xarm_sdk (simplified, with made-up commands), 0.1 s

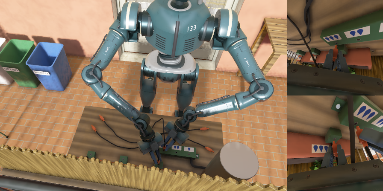R 563 -19 71, 52 41 -75, -60 80 1, 13. L 492 15 71, 51 -43 -74, 64 77 0, 13. Base. Camera 880 -37 1043, -57 -8 -82, -14 99 0
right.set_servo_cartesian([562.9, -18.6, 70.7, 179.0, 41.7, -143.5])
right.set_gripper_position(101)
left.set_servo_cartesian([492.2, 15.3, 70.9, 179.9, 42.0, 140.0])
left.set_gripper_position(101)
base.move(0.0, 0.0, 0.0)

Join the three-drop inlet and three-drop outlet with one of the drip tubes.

right.set_servo_cartesian([563.9, -14.6, 65.6, 179.0, 41.7, -143.5])
right.set_gripper_position(0)
left.set_servo_cartesian([493.5, 13.5, 64.9, 180.0, 41.9, 140.0])
left.set_gripper_position(2)
base.move(-0.1, -0.1, 0.0)
